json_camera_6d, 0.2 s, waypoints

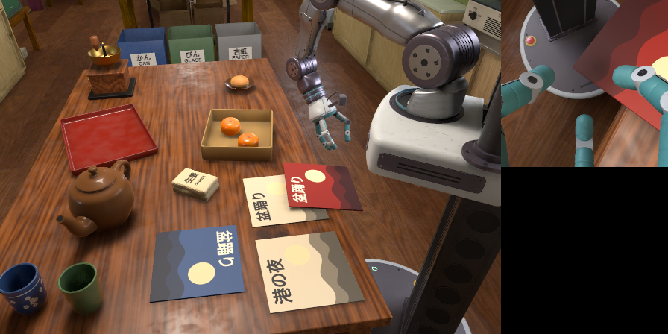R 234 -65 1050, 41 91 1, -91 41 1, 48, tips 0 -31 123, 26 15 123, -26 15 123. Camera 636, -1 -80 -60
{"arm": {"position": [0.234, -0.065, 1.050], "rotation": [-0.004, 0.009, -1.000, -0.910, 0.415, 0.008], "gripper": 0.048, "thumb": [0.000, -0.031, 0.123], "index": [0.026, 0.015, 0.123], "middle": [-0.026, 0.015, 0.123]}}

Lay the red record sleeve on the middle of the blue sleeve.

{"arm": {"position": [0.241, -0.064, 1.050], "rotation": [-0.073, -0.060, -0.996, -0.895, 0.445, 0.039], "gripper": 0.049, "thumb": [0.000, -0.032, 0.123], "index": [0.027, 0.015, 0.123], "middle": [-0.027, 0.015, 0.123]}}
